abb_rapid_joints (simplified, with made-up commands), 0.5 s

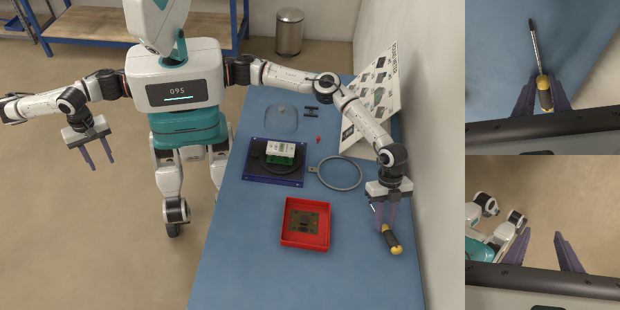R joints 105 66 -73 126 -66 110 -137, 320 -270 179, 0 0 -100, 39 -92 0, 50. L joints 101 57 -123 41 -61 60 -20, 594 614 19, 34 2 -94, -4 100 0, 26. Torso joints 322. Base. Camera 1139 108 1057, -66 4 -75, 12 99 -5
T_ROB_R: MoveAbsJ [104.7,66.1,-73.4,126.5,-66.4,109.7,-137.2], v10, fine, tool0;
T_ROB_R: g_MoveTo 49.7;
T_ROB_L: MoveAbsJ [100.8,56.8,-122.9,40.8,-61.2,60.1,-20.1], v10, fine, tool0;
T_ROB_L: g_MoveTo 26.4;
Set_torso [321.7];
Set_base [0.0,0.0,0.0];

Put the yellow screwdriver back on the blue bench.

T_ROB_L: MoveAbsJ [101.0,57.0,-123.0,41.2,-61.3,60.0,-19.8], v10, fine, tool0;
T_ROB_L: g_MoveTo 50.4;
